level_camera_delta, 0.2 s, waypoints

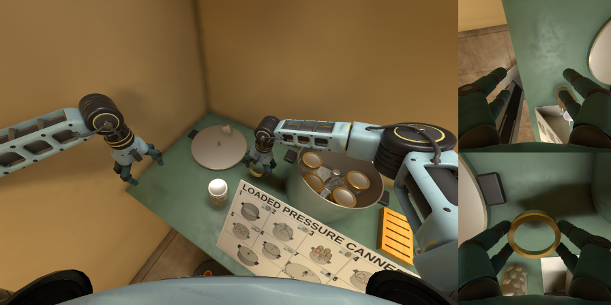R 120 590 367, 0 100 1, 79 1 -61, 61, tips 19 -39 131, 19 38 131, -19 38 131, -19 -38 131. L -267 454 276, 0 100 0, 65 0 76, 76, tips 18 47 131, 19 -46 131, -19 -46 131, -19 46 131. Base. Head 0 53. Camera 683, 0 80 60, 100 0 0

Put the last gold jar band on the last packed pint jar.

R440450460499413500485t499518497i500470493m500470493r500530493 L499500500500500500501t500500500i500500500m500500500r500501500 B500500500 E499500
